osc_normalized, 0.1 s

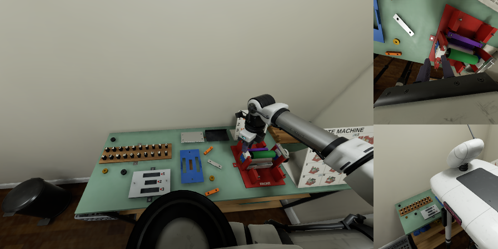R 535 -302 171, -12 -9 -99, 53 -85 1, 27. Base. Camera 249 -6 656, 68 -5 -73, -8 -100 0

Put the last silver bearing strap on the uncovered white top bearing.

[0.011, 0.146, -0.056, 0.021, -0.035, 0.120, 0.51, 0.000, 0.000, 0.000]
